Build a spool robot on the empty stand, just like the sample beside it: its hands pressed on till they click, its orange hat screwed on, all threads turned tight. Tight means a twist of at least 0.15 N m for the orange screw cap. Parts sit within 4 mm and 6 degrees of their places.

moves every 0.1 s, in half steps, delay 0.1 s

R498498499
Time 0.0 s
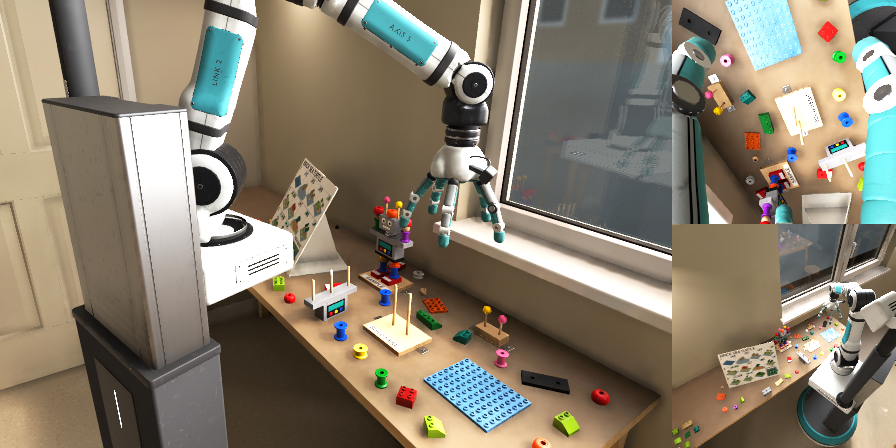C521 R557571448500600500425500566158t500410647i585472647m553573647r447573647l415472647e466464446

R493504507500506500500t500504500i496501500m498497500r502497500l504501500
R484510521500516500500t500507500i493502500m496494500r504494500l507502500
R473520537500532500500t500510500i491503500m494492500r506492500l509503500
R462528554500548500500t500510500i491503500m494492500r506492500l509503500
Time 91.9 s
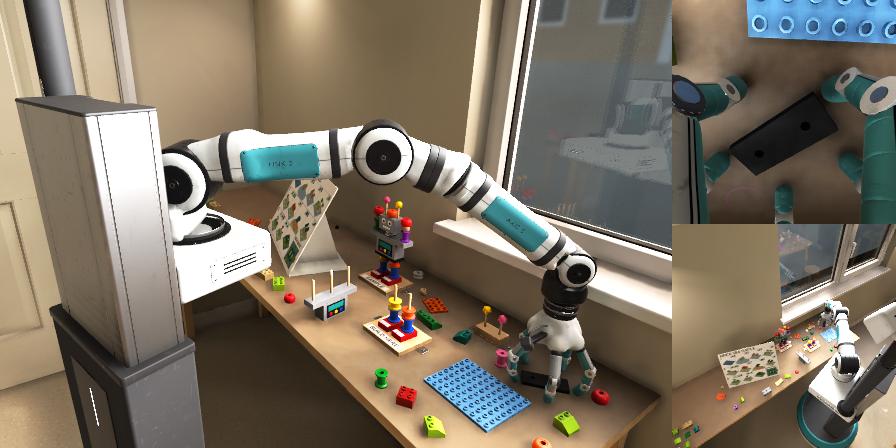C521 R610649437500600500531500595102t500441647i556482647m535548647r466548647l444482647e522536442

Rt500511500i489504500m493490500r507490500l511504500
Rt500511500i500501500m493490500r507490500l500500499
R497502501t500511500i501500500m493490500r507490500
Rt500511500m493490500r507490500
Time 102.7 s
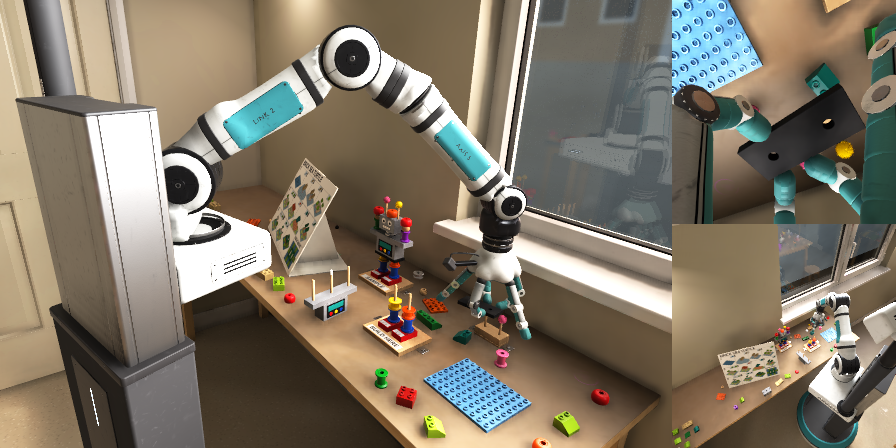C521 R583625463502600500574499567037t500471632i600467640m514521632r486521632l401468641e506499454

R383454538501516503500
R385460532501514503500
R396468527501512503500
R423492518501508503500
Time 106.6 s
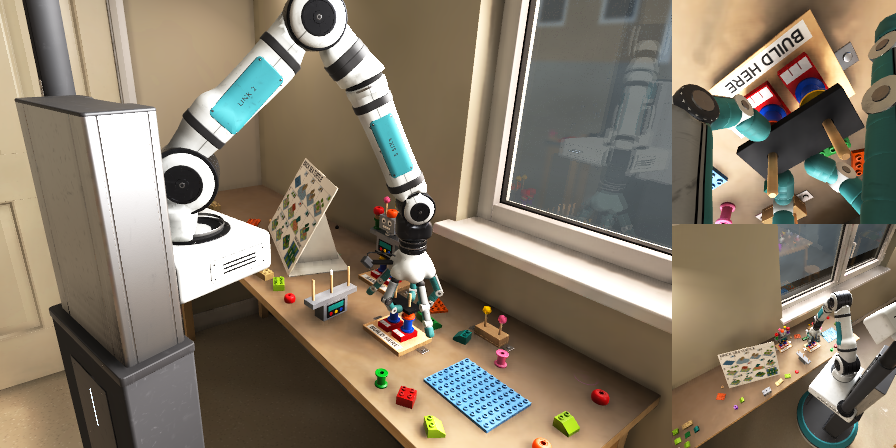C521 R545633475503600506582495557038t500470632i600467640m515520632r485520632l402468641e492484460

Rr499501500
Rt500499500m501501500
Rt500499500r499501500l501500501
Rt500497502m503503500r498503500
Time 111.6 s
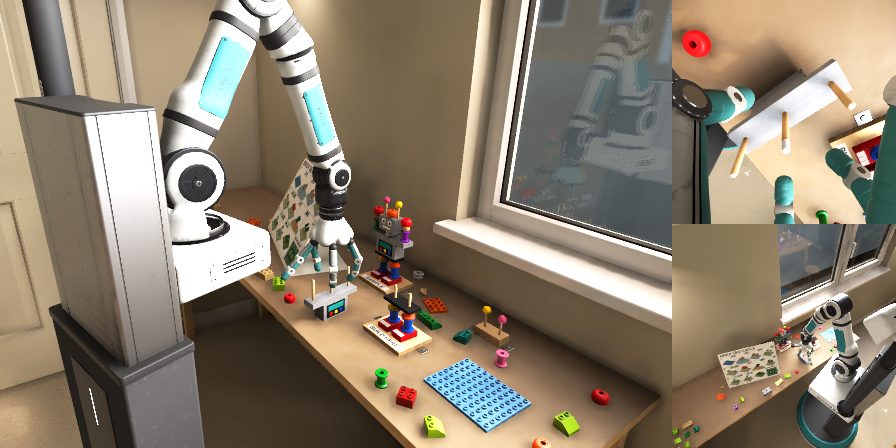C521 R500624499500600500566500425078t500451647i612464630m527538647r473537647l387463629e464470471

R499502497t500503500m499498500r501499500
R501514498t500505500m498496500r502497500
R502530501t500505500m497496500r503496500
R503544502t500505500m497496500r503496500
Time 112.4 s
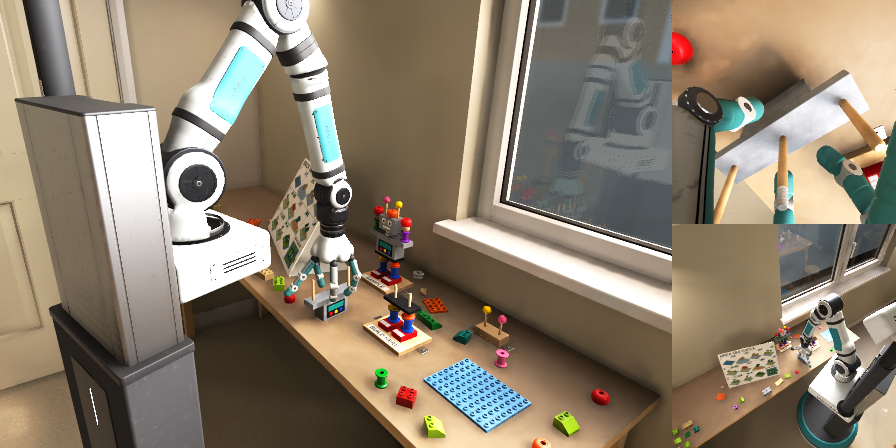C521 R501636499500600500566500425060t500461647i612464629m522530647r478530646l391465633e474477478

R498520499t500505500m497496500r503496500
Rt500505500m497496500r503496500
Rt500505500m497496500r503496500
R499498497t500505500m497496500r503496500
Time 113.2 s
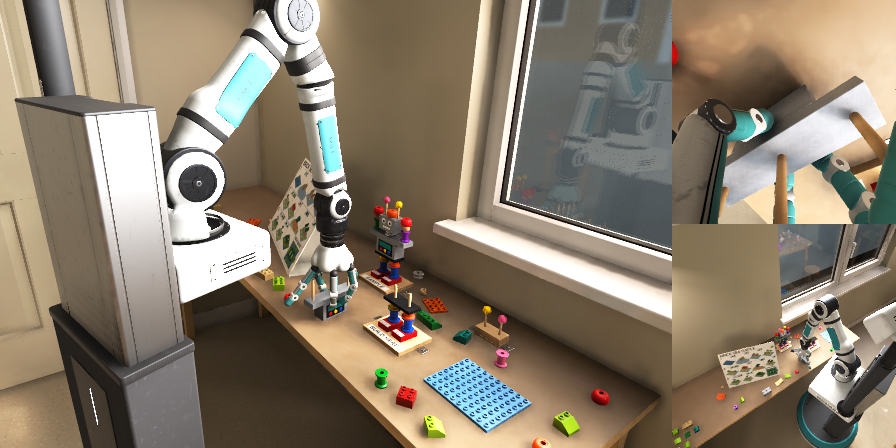C521 R501641499500600500566500425038t500472647i612464629m516522647r485522647l391465633e478481481

Rt500513494i498500502m494491494r506491495l499500499
Rt500520489i496501504m491485490r509486491l502501501
Rt500522488i494502505m491485490r509485491l504501504
R501494498t500522488i494502505m492484492r508485492l505501504
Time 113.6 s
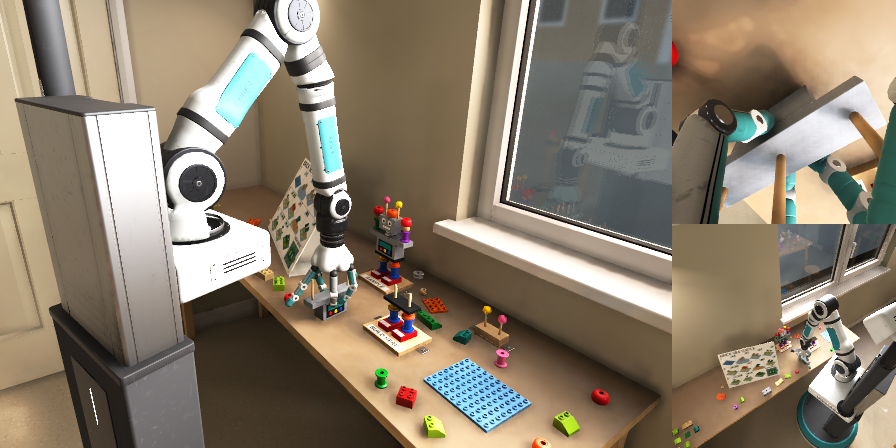C521 R500641499500600500566500425033t500474646i610464631m512520646r488520645l394466636e478481481

R499478497500506500500i494502505m493484492r506485492
R501458496500514500500i494502505m494484492l503501502
R506436487500532500500i494502504m495484492r505484492l503501502
R512424474500550500500i494502504
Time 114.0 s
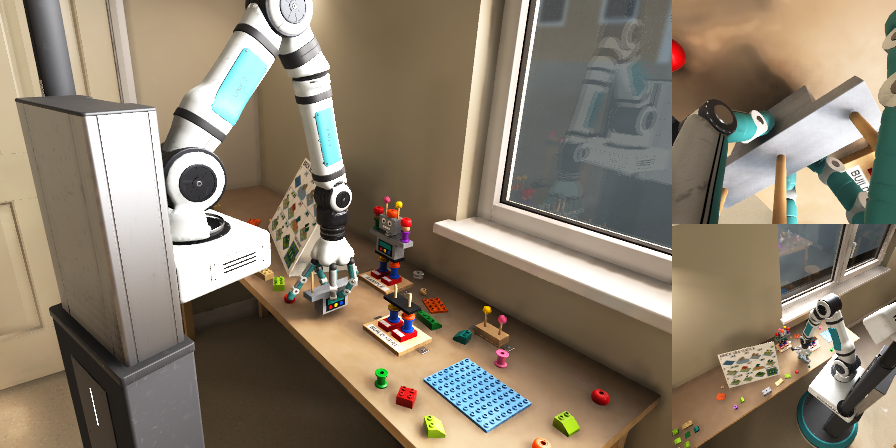C521 R501635499500600500560500420032t500474646i603466637m512520646r488520645l399467639e475478478

R521428461500562500500i494502504m495483492l503501502
R529440450500568500500i493502504m496483492r504484492l503501502
R537454445500572500500i493502504
R539462445500574500500i493502504r504483493l502501501
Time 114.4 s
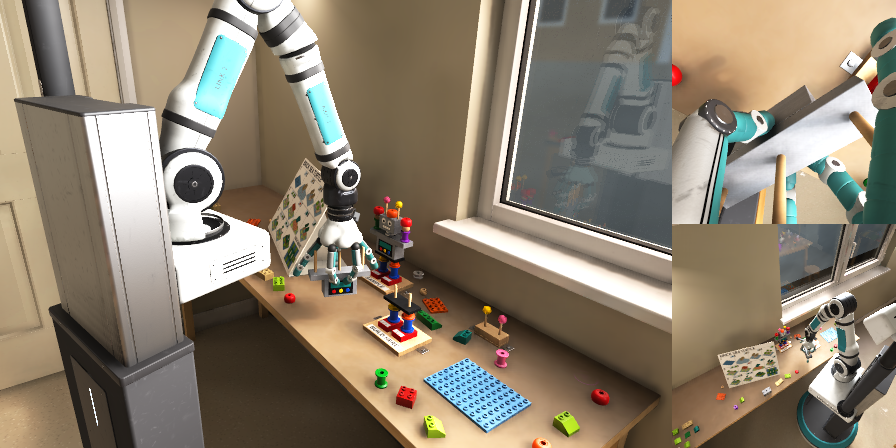C521 R506621490500600500516500401032t500474646i596469642m512520646r488520645l402468641e465469466

R548464453500574500500
R557462461500572500500i496501502m497482492r503483493l502501501
R562462469499572502500r503483492l503501501
R567462475497570501500
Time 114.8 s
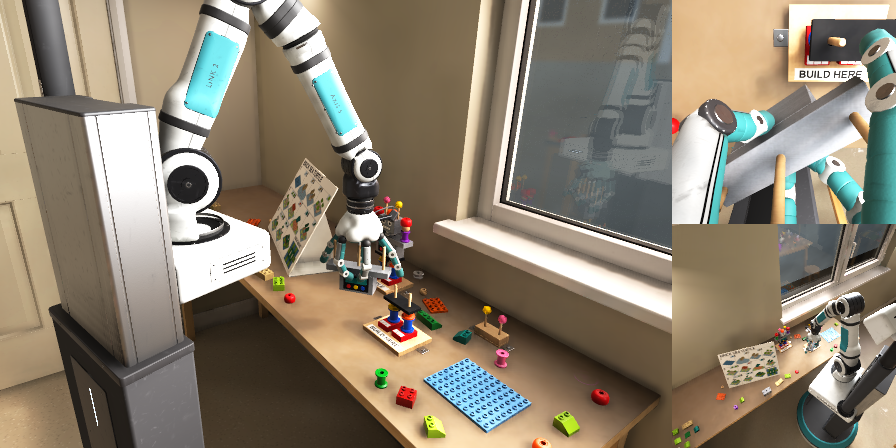C521 R517613480500600501460501408032t500474646i590470645m512519646r488520646l404469642e463467459

R571464480498566499500m498482492r502483492l503501502
R570464485498560499500l504501502
R558470488500544500500
R542478492500526500500
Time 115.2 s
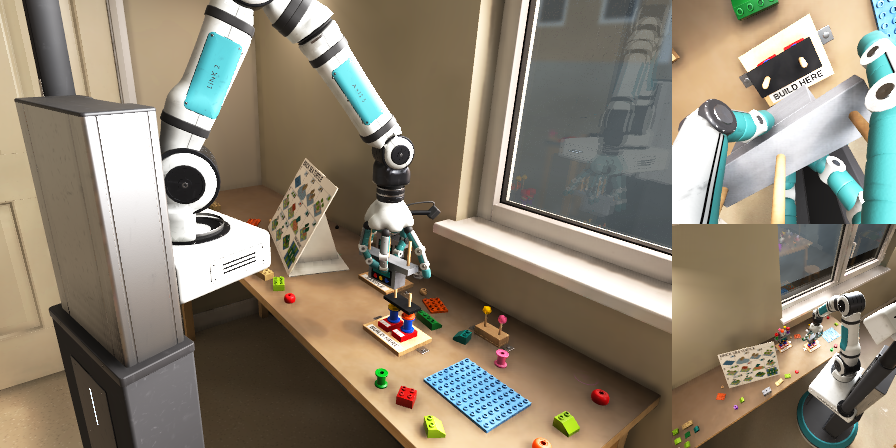C521 R531606477500600500425500434032t500473646i589471645m513519646r488519645l407470644e466468456

R521488497500512500500m498482492r501482492
R506494499499504497500
hold
Rm499482493r500483493l501500500
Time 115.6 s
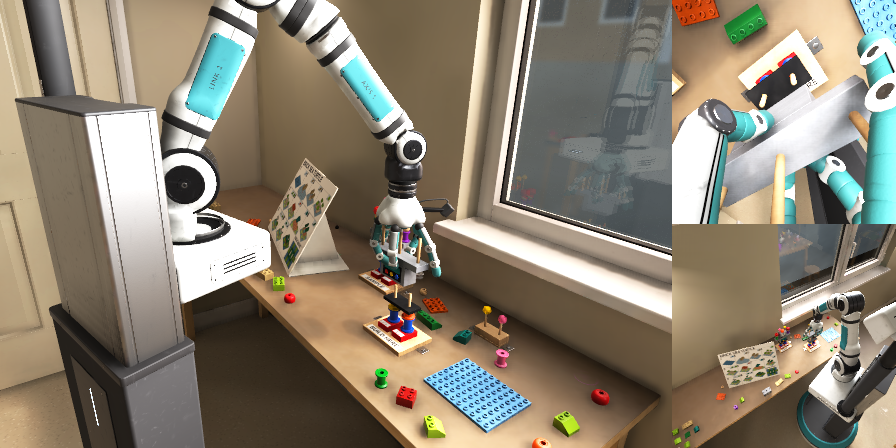C521 R537603476500600500417500444032t500473646i589471645m512519646r488519645l410471645e468468456

R500500500
R506506502
R512514503503500499500m500482493
R517520504
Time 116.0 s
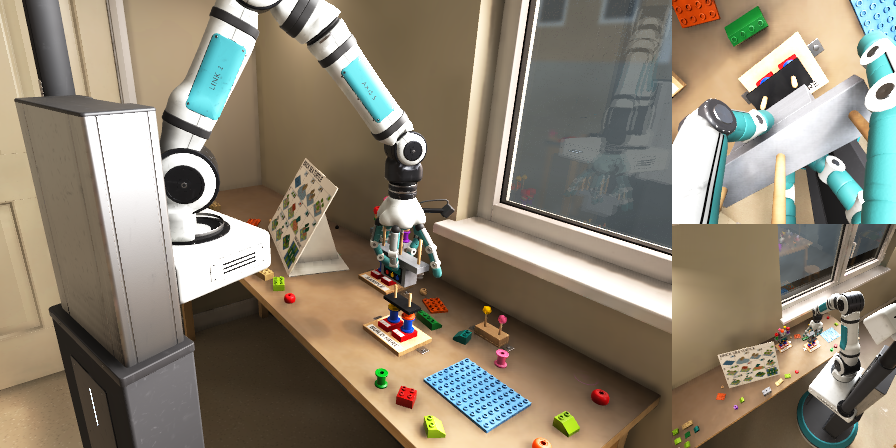C521 R538604476501600500417501444032t500473646i589471645m512519646r487519645l411471645e468469456

R515524503502500497500
R506524502m501482492r499483493
R500518500
R498514499
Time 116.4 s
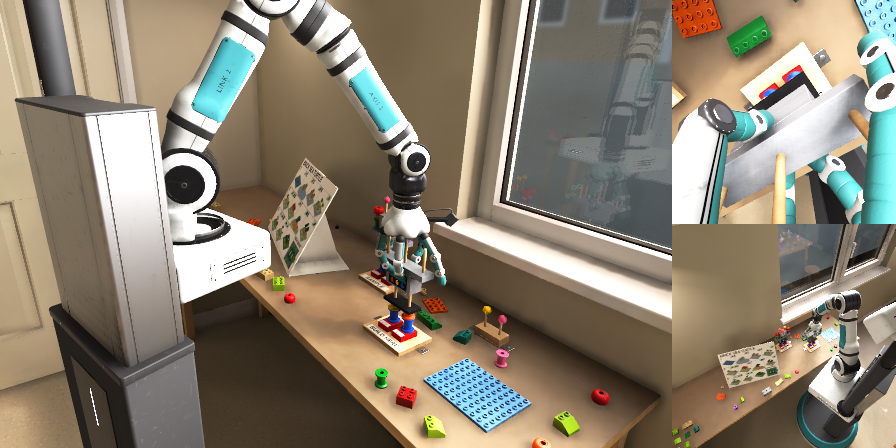C521 R541609477502600501417502444032t500473646i589471645m513519646r487519645l411471645e473471458

R499510497
R499508497t500523487m502482493r498483493
R498506499
R498504499
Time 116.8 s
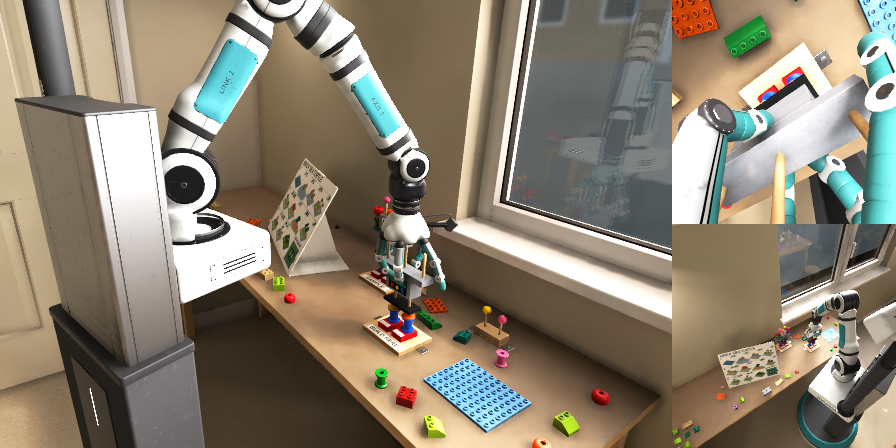C521 R541612477502600501417502444032t500473646i589471645m513519646r487519645l411471645e475472458

R498500499
Rm503482493r497483493
hold
R498500499
R498510499
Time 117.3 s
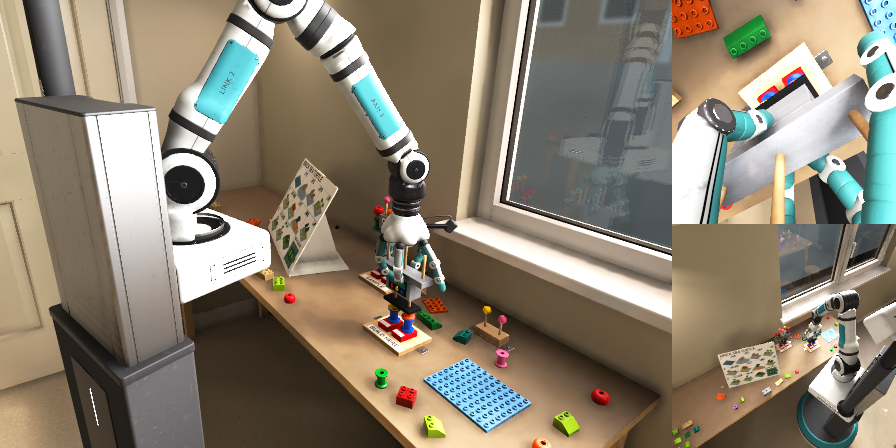C521 R541613477502600501417503444032t500473646i589471645m513518646r487519645l411471645e476473458

R498522499m504482493r496483494
R498526499
R498524499
R498512499
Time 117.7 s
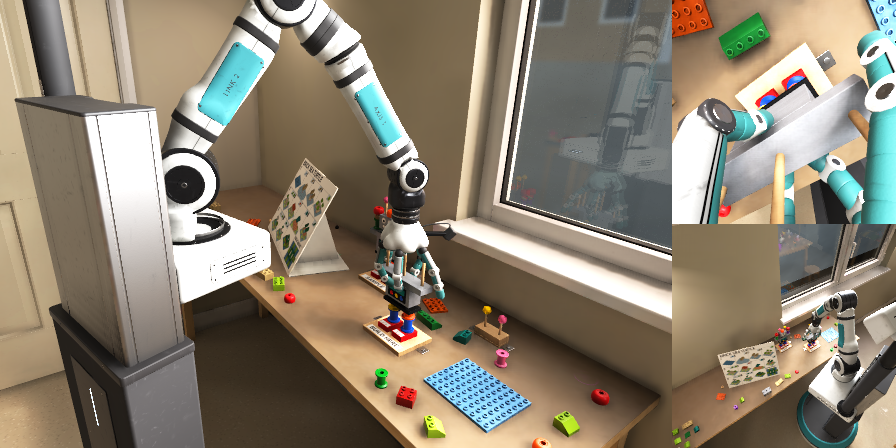C521 R540618477502600501417502444033t500473646i589471645m513518646r487518646l411471645e479474459

R498502499
Rt500524487m505483494r495483494
hold
Rt500518491m500488496r500489496
R499500497t500506498m501496499r499496499
Rt500499500m501500500r500501500
R498502499m501500500
Rm501500500r499500500
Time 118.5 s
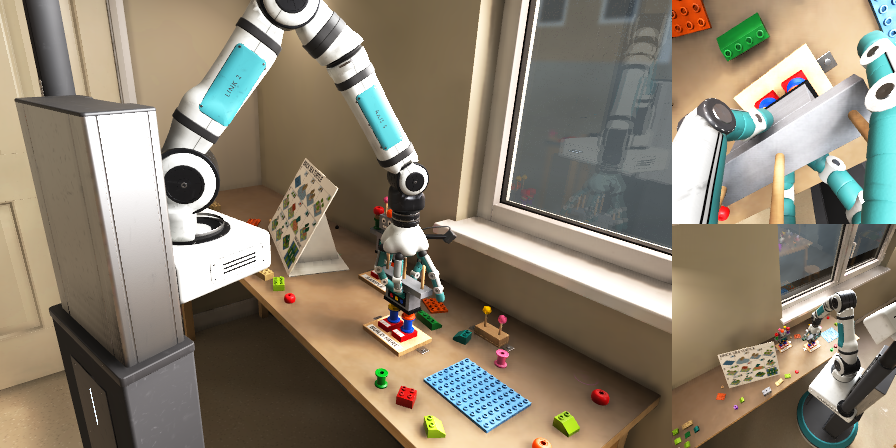C521 R541619477502600501417502444035t500471647i589471645m513519646r487520646l411471645e480475460

R498500499t500500499m501500500r499500500
Rt500497500m502502500r497502500
Rt500493500i508498496m507507500r494507500l492498496
Rt500491500i513496492m509510500r492510500l487496492
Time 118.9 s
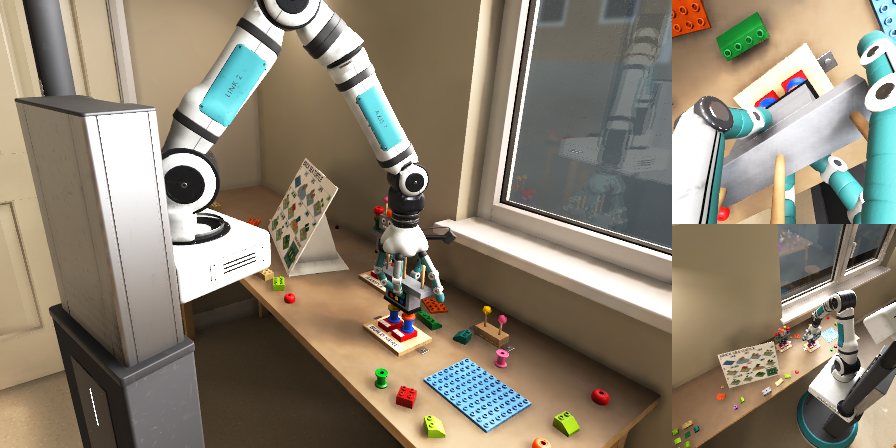C521 R541619477502600501417502444038t500470647i589471645m514521646r486521646l411471645e480475460

Rt500494500i516495490m506508500r494508501l487496492
Rt500499500i513496491l487496492
R498494499i510497492l491497494
R498478499i508498494l492498494
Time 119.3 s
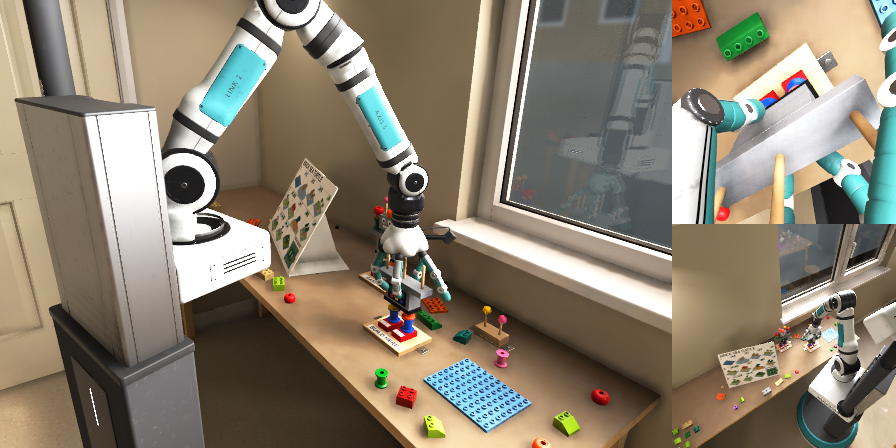C521 R541619477502600501417502444058t500462647i604466636m522530646r479530647l397466637e480475460

R498458499i506498495l494498495
R498436499
R498422499
R498418499l499500499
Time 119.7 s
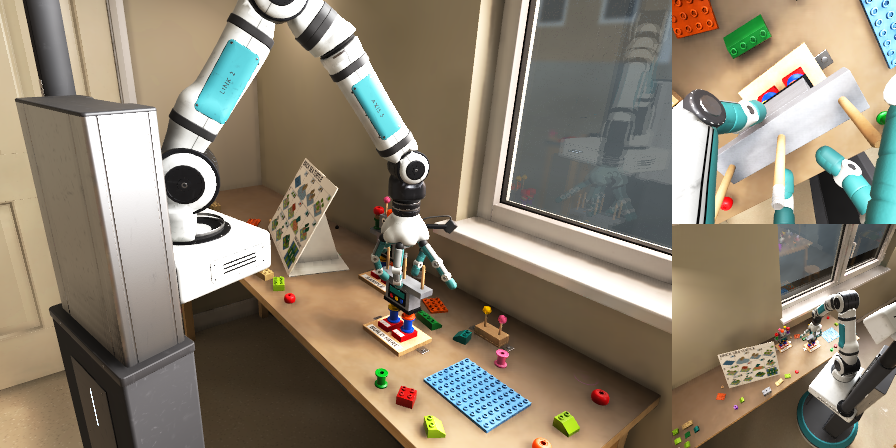C521 R541611477502600502417503444058t500463647i612463630m522530646r478530647l388464630e474472458

R499420497
R499430497
R500446500
R500472500
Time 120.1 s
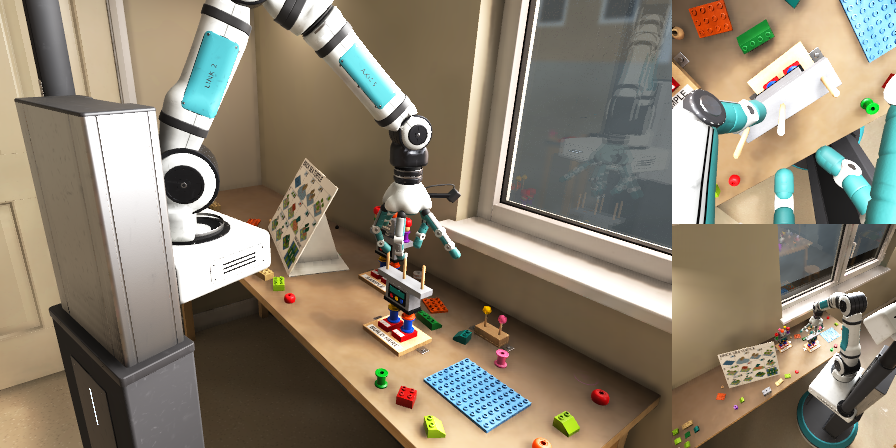C521 R540594477502600502417503444058t500463647i613463629m522530646r478530647l387464629e463467455

R498492499
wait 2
Rt500497501i499500501m502502501r498502501l501500501
Rt500485504i493502506m509512504r491512503l507502506
Rt500466504i483506513m520527504r480527504l517505513
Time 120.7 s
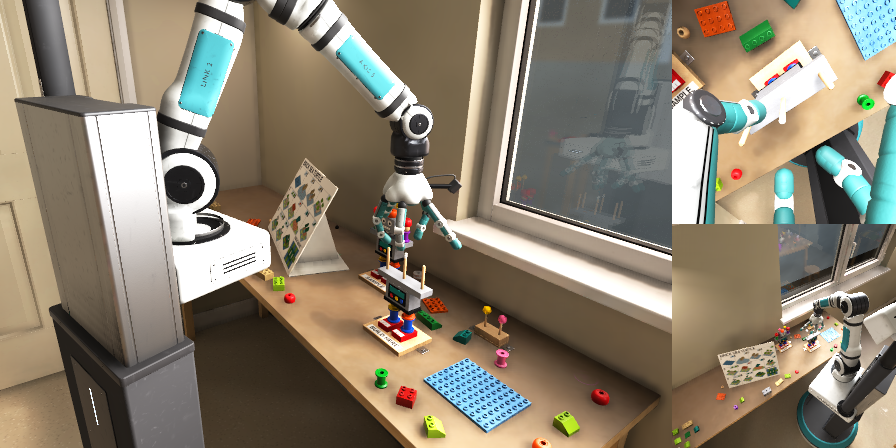C521 R540591477502600501417503444059t500463647i613463629m522530647r478530647l387463629e461466454

Rt500458500i477508515m526535500r474536500l524508515
Rt500463496i479507512m523531496r477531496l521507512
Ri487504506r486519495
Rt500490497m506509497
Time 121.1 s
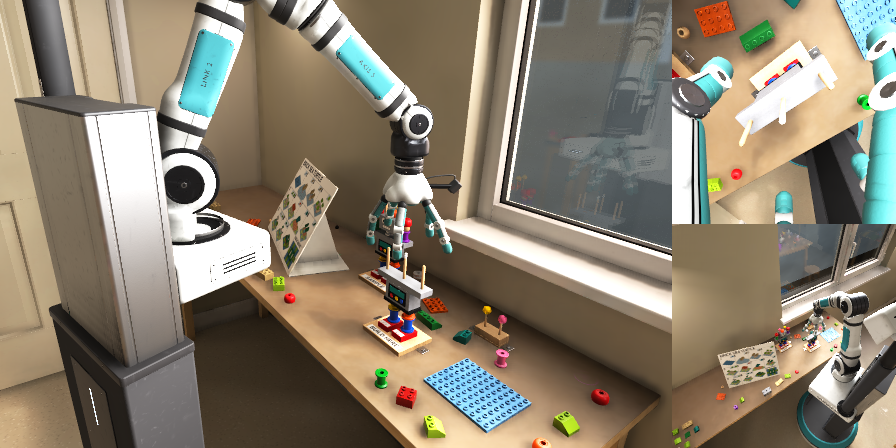C521 R540591477502600501417503444143t500420649i591470644m547564650r453564650l409470644e462466454

hold
hold
hold
R505494518500494500500t500508500i496501500m498497500r502497500l504501500
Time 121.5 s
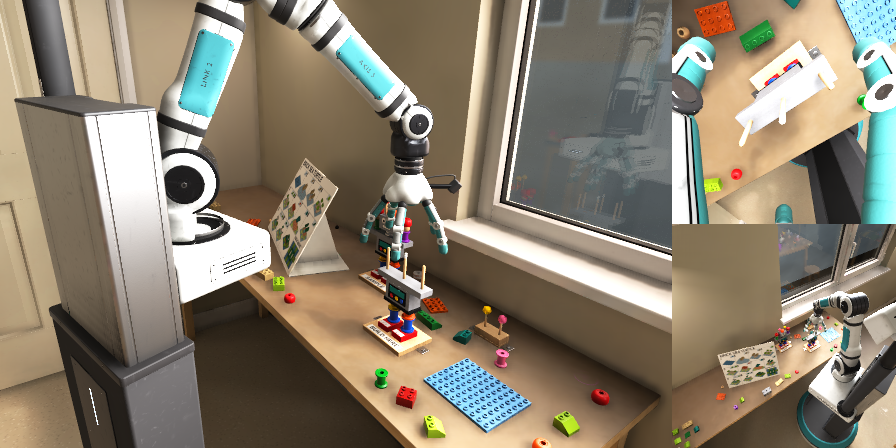C521 R540591477502600501417503444158t500410646i585472646m553572647r447572647l414472646e462466454

R513490542500484500500t500512500i493502500m496494500r504494500l507502500
R520484571499470497500t500512500i491503500m494492500r506492500l509503500
R524480590498458496500t500509500i490503500m494492500r506492500l509503500
R524478598496450495500t500506500i490503500m494492500r506492500l510503500
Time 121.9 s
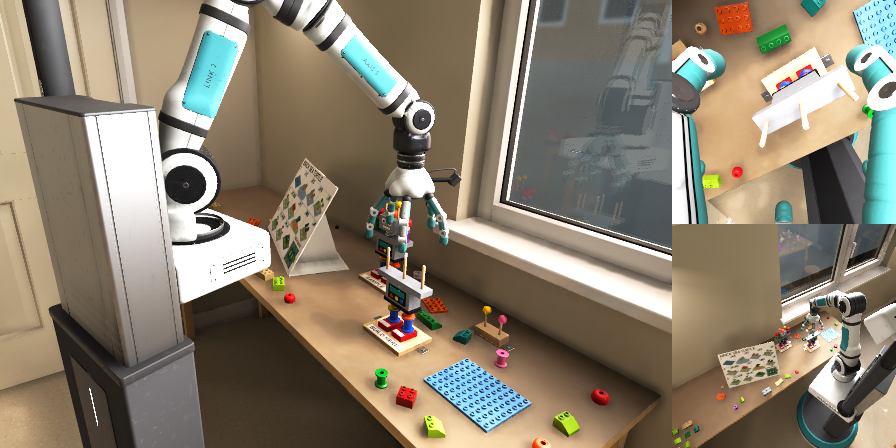C521 R542589483502600501422503437150t500419647i580474647m549568647r450568647l420474647e464467457

R521478598496444495500t500504500i490504500m494492500r506492500l510503500
R519478597496442495500t500504500i490504500m494491500r507491500l511504500
R516478595495440497500t500505500i489504500m494491500r507491500l511504500
R512480594493438496500t500506500i489503500m494491500r507491500l511504500
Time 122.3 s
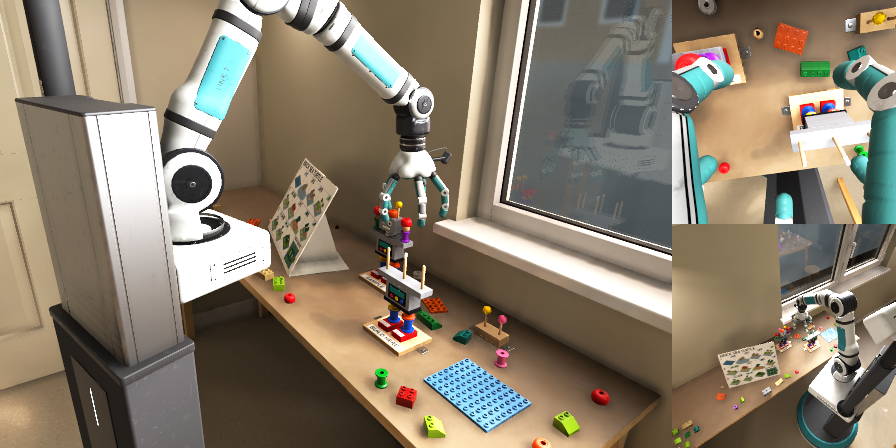C521 R548584508506600499458502409125t500428647i566479647m541557647r459557647l433478647e468470466

R507480594493438496500t500507500i489503500m493491500r506491500l511503500
R503478593493436496500t500508500i489503500m493491500r507491500l511503500
R498478593492436497500t500508500i489504500m493491500r507491500l511503500
R491480593492438497500t500509500i489504500m493491500r507490500l511504500
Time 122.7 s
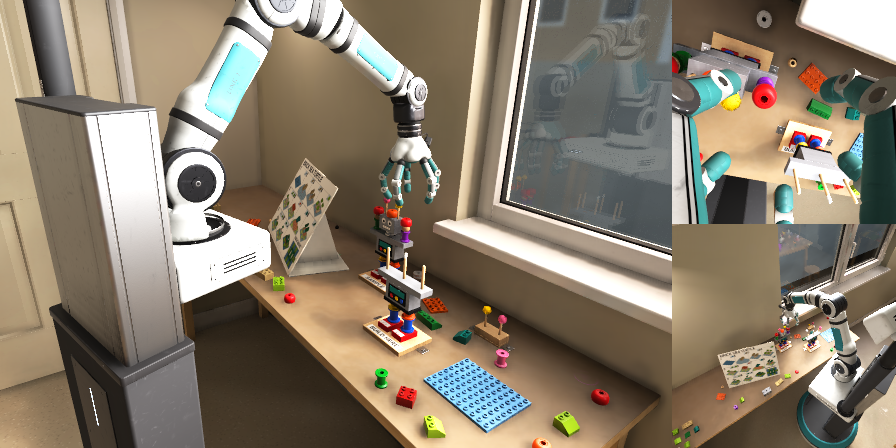C521 R551580529510599497505496400102t500436647i554482647m533546647r467546647l446482647e471474475

R487482592492440497500t500508500i489504500m493491500r507490500l511504500
R482492596491442499500t500509500i488504500m493490500r507490500l511504500
R482506596491444499500t500510500i488504500m493490500r507490500l511504500
R483536583493448500500t500511500i488504500m493490500r507490500l512504500
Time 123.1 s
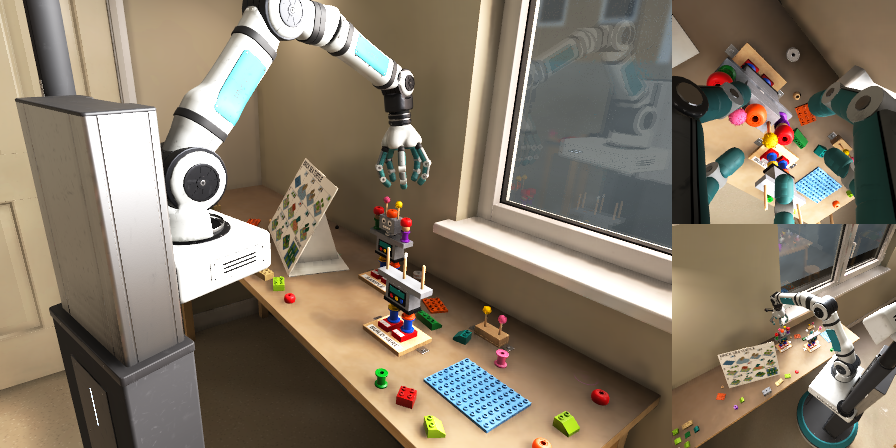C521 R549577548513599495544490411081t500445647i542486647m527537647r474536647l457486647e472480485

R484560564494454498500t500511500i489504500m493490500r507490500l512504500
R491564535496466499500t500511500i489504500m493490500r507490500l512504500
R497548512498480499500t500511500i489504500m493490500r507490500l511504500
R500526500500490500500t500511499i489503499m493490499r507490499l511504499
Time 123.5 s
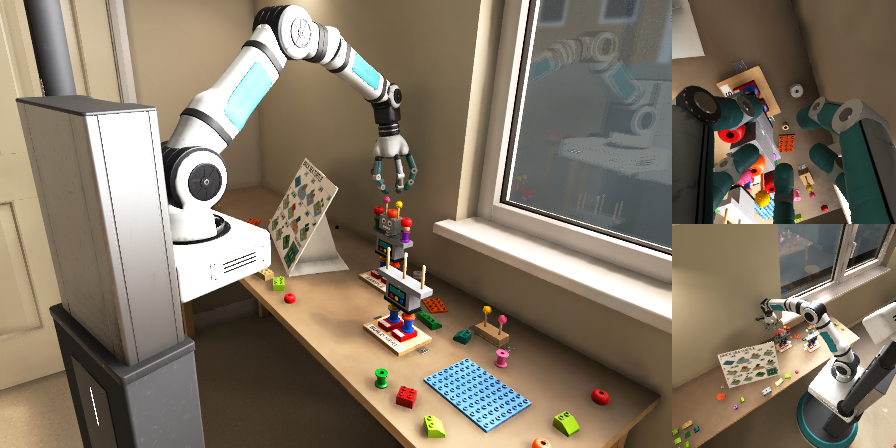C521 R545588565515599494575484436050t500460647i527491647m517524647r483523647l472491647e475488496

Rt500511500i494502499m496495499r504495499l506502499
Rt500511500i495501499m497496499r503496499l505501499
Rt500511500m498498500
Rt500502499i496501498m497496498r503496498l505501498
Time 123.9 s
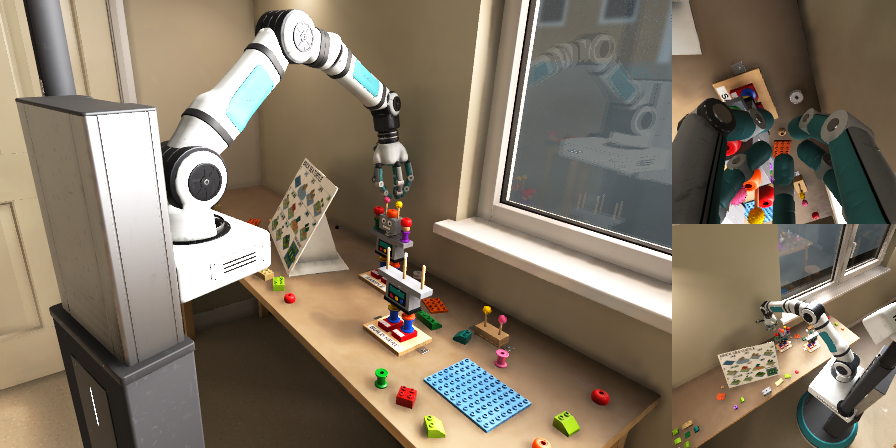C521 R545591566516599494578484440027t500474647i518494646m512516647r489515647l482494647e475489497

Rt500507496i487504493m491488493r508489493l514505493
Rt500502500i500500501m500499500r500500501l500500501
Rm502503502r498503502l497499502
R501498496t500501502
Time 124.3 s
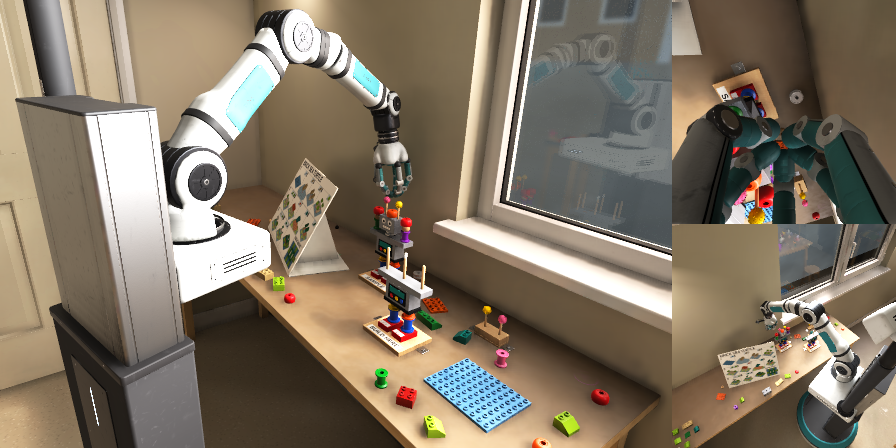C521 R545591566516599494578484440012t500482644i511496643m507509644r493509644l490496644e475489497

Rt500503498i495502497m497496497r503496497l504502497
Rt500510494i484505490m490487491r510487491l515505491
Rt500500501i502500501m501501501r499501501l498500501
Rt500498503
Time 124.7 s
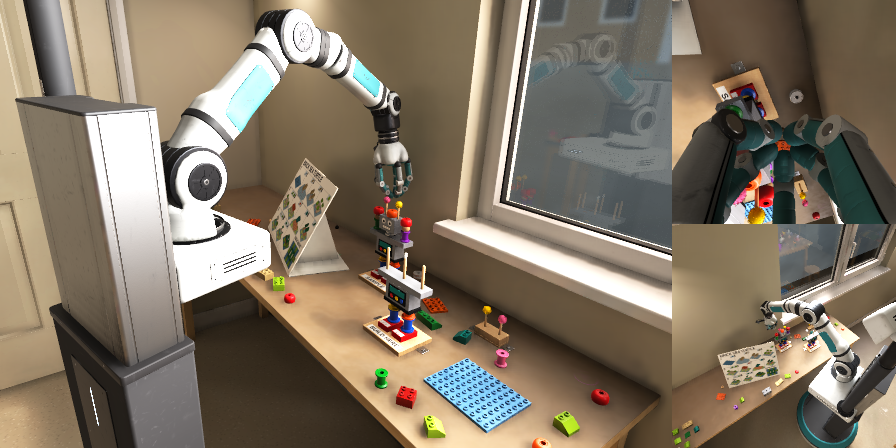C521 R545591565516599494578484440013t500484645i512496645m508511645r492511645l487496645e475489497

hold
R509498489i503499501
R528498476501500498500
R548502460502500497500
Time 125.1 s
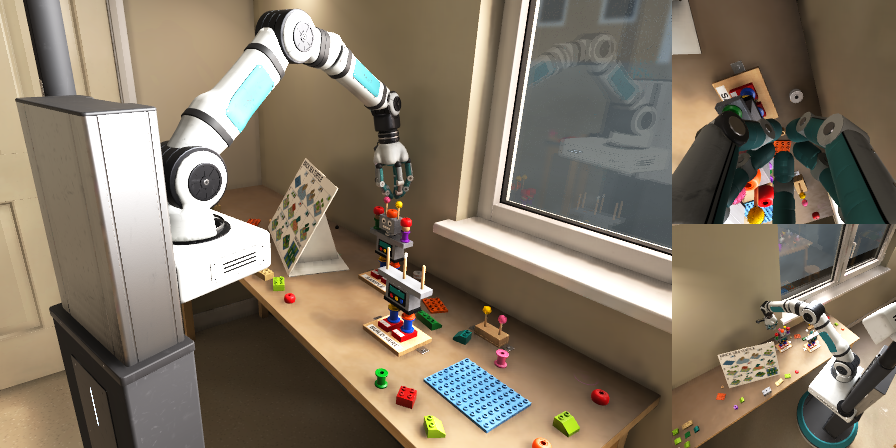C521 R546591565516599494578484440017t500483647i516495647m510513647r490513646l484495646e476489496

R564510447502500497500
R558522452502502497500
R535538473
R514548493501500498500
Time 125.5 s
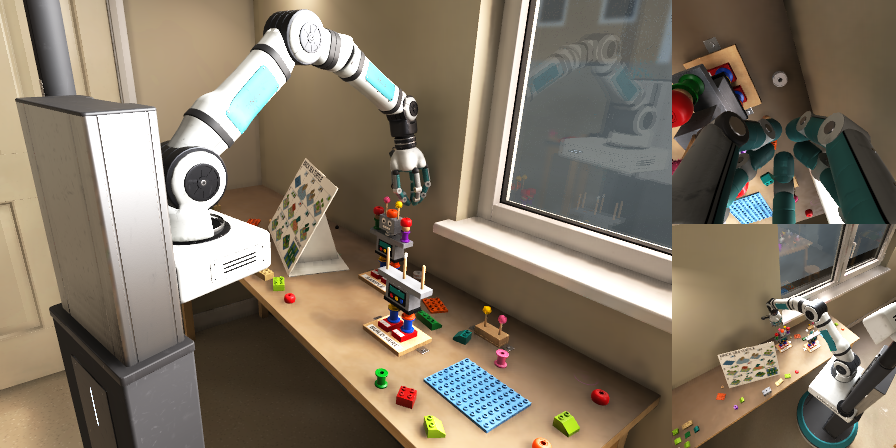C521 R556593557517598495578483439017t500483647i516495646m510513647r490513647l484495647e481490493

R507554507
R504556512
R501560510
R501560506
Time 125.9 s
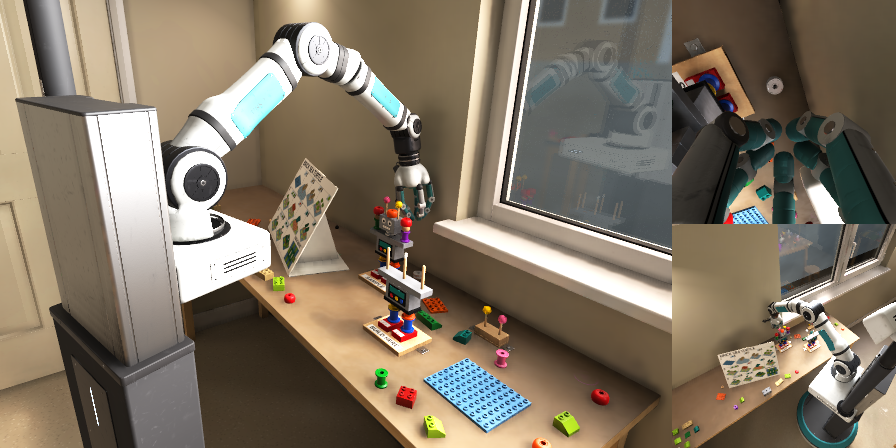C521 R560606557518598496577483439017t500483647i516495646m510513647r490513647l484495647e485496496

R500560500
R501560498
R501560496
R504560493
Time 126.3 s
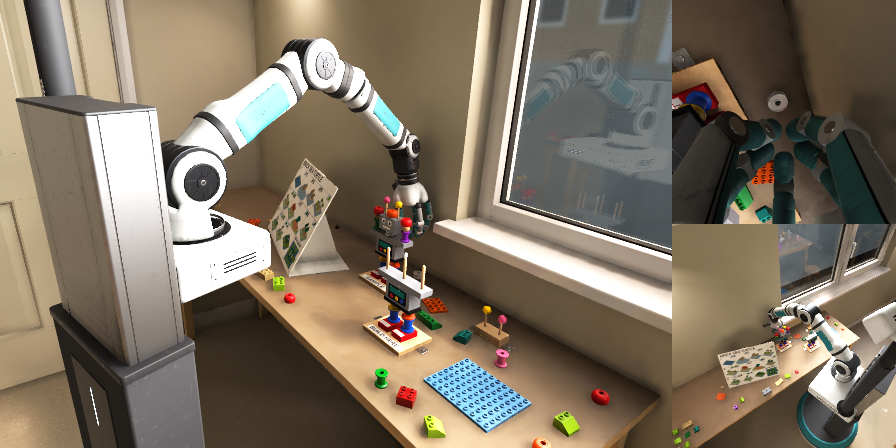C521 R560618557518598496577483439017t500483647i516495646m510513647r490513647l484495647e488503500

R508558488
R510556485
R513556480
R513552477
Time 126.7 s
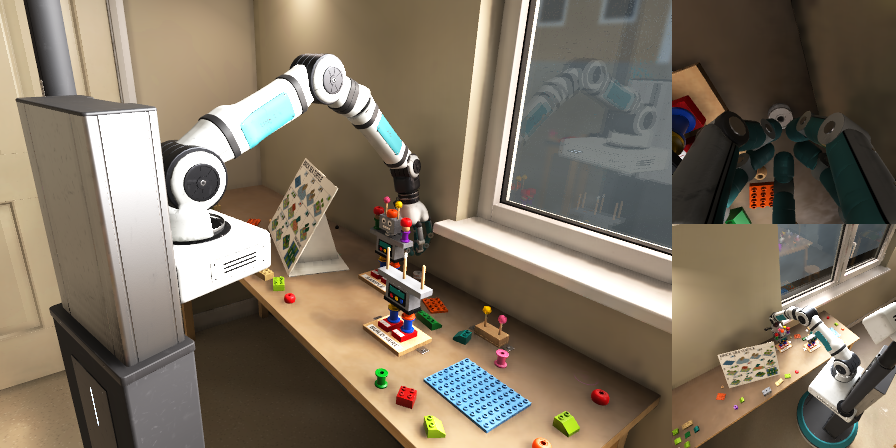C521 R562633556518598496577483439017t500483647i516495646m510513647r490513647l484495647e492510502

R512544479
R508530484
R504514491
hold
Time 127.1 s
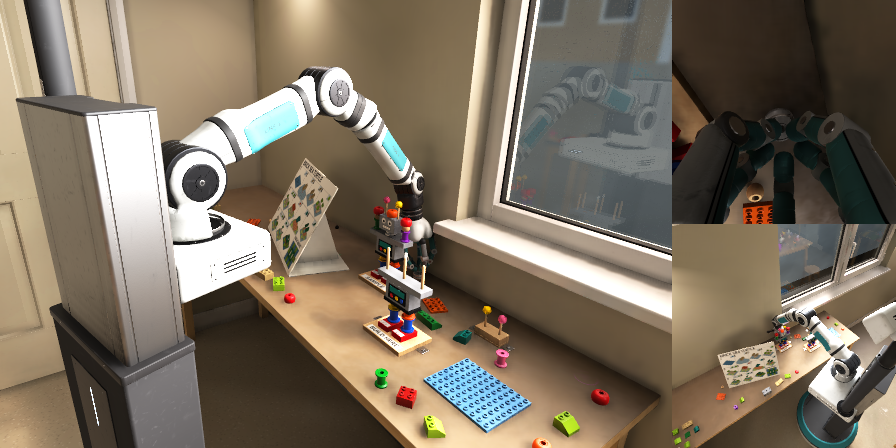C521 R564643552518598496577483439017t500483647i516495646m510513647r490513647l484495647e495516502

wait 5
R498498499
hold
hold
hold
Rt500497500i503499500m502503500r498503500l497499500
Rt500493500i506498500m504506500r496506500l494498500
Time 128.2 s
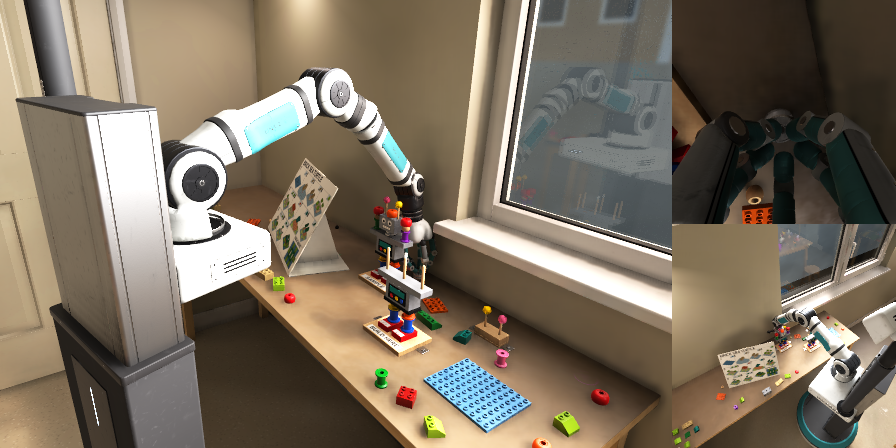C521 R565644552518598496577483439017t500483647i516495646m510513647r490513647l484495647e495516502

Rt500490500i509497500m506508500r494508500l491497500
hold
hold
hold
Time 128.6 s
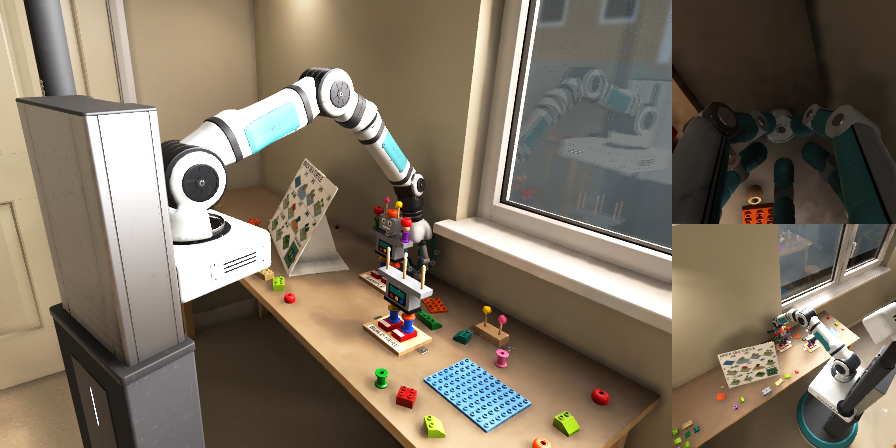C521 R565644552518598496577483439035t500474647i523492646m515520646r485520646l477493646e495516502

hold
Ri501500500
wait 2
R500504500
R499512502
R497516501
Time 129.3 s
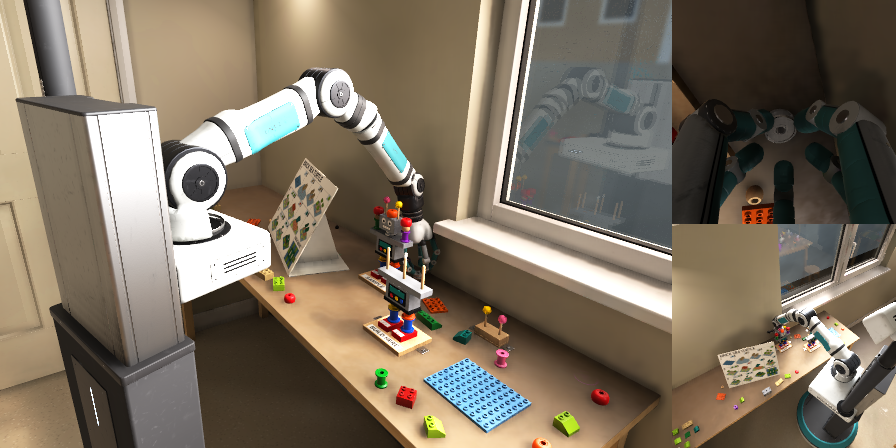C521 R565644552518598496577483439038t500473647i526492646m516522647r484522647l475492647e495517502

R497516501
R500512500
R501508498
R499504497
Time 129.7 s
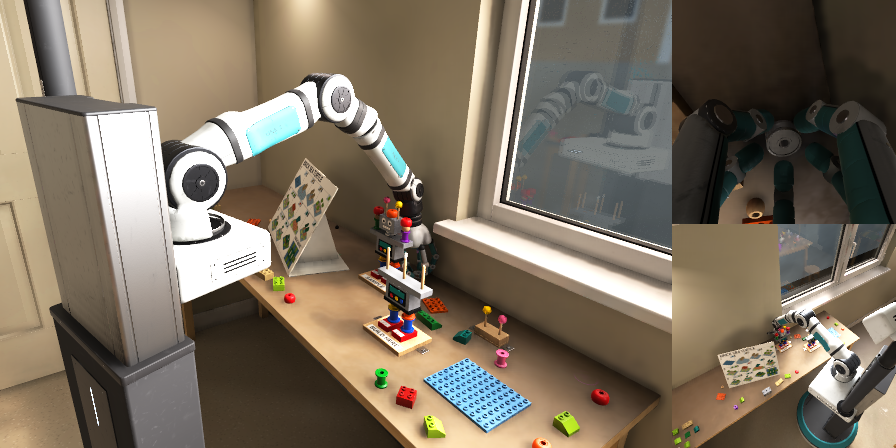C521 R564648552518598496577483439038t500473647i526492646m516522647r484522647l475492647e496520503

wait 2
Rt500503500i497501500m498497500r502497500l503501500
Rt500505500i496501500m497496500r503496500l505501500
Ri496501500m497496500r503496500
Rt500504500i495501500m497496500r503496500l505501500
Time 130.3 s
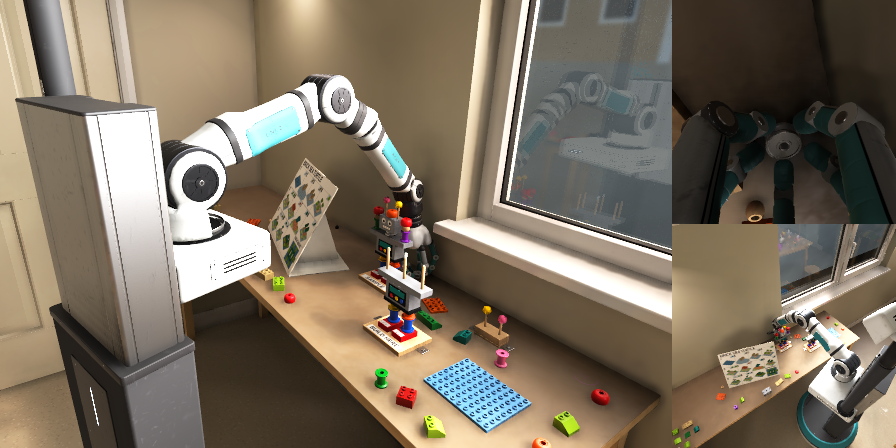C521 R564648552518598496577483439033t500476646i524492647m515520647r485520647l477493647e496520503

Ri495502500m497496500r503496500l505502500
Rt500499500i495502500m499500499r500500499l501500499
Rt500503499i495502498m496495497r504495497l506502497
Rt500509495i487504492m491488492r509488492l514505492
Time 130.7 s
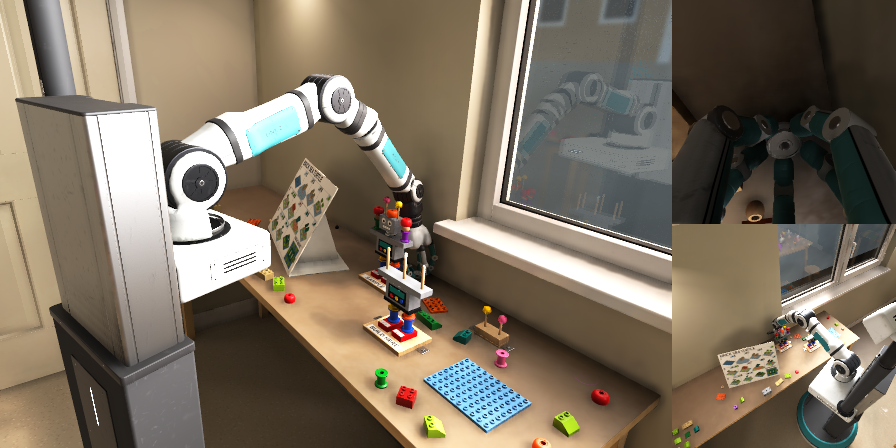C521 R564648552518598496577483439028t500479647i521493647m513518648r487518648l480493648e496520503

Rt500515492i480506487m487481487r514481487l521507487
Rt500515491i479507486m486481486r515481486l522507486
Rt500514492i480507487l521507487
Rt500513493m487484489r514481486
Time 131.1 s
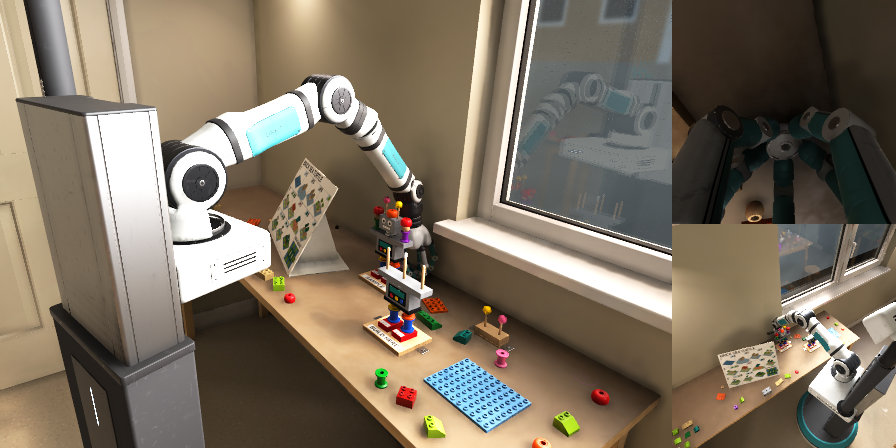C521 R565648552519598496577483439024t500481645i519494646m512515645r487517646l481494645e496520503

Ri479506487m489486491r514480486
hold
hold
hold
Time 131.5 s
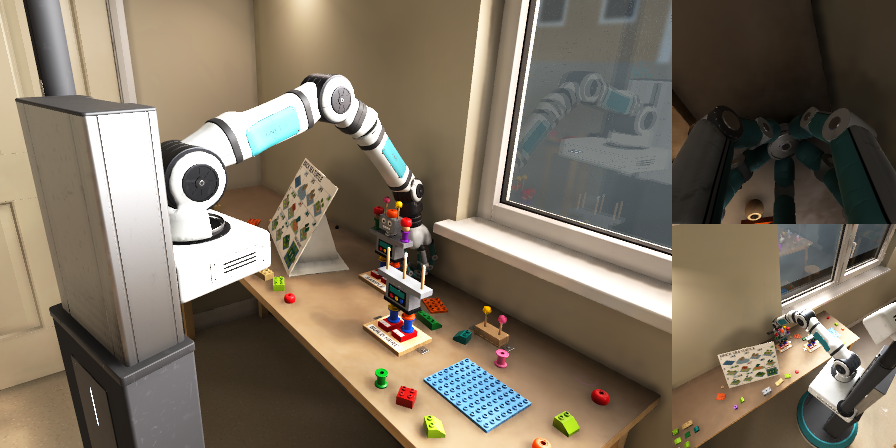C521 R565648552519598496577483439022t500481645i519494646m511514645r488517646l482494645e496520503

hold
hold
Rt500512494m489487491r513479486l520506489
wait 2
R497502498t500506497i488503494m494493496r507489494l511503495
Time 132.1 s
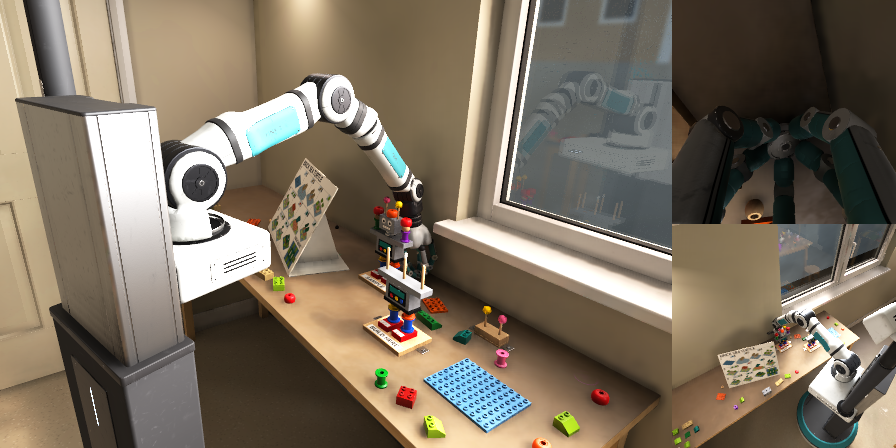C521 R565648552519598496577483439022t500481645i519494646m511514645r488517646l482494646e496520503

R497500498t500500499i499500500m500499500r501500500l500500499
Rt500499500i501500500m501500500r500501500l500500499
Rm501501500l499500500
R497500498502498504500t500499500i500500499r500500499
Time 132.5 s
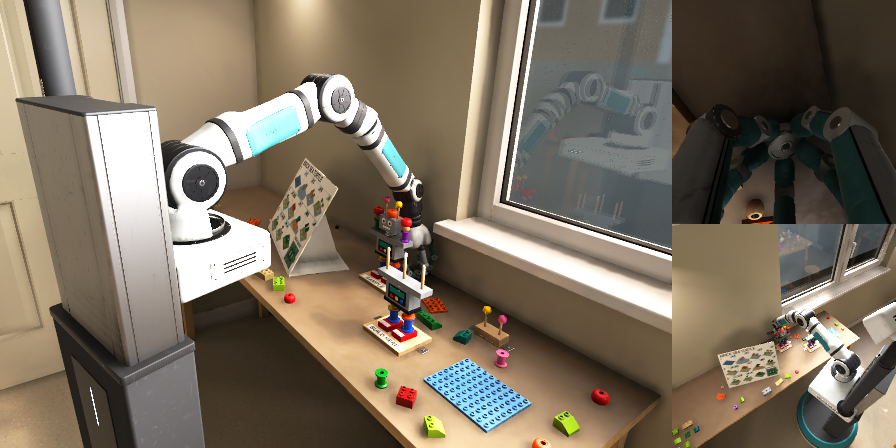C521 R564648552519598496577483439025t500480645i521493647m511514645r487519647l480494646e496519503

R497500498503496509500i500500499m501502500r499500499l499500500
R496502495501496513500t500498499i501499499m501502500r499501499l499499499
R496504495502496516500m502502500
R496504495502496516500t500499500
